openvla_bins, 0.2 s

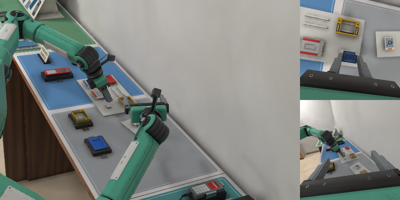R -21 -2 1553, -15 -43 89, 99 -5 15, 110. L -178 -15 1938, 32 72 62, 45 46 -76, 39. Base. Camera 1021, 8 -87 -49

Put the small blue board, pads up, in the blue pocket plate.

128 128 128 128 128 128 255 126 141 96 124 125 131 84 128 128 128
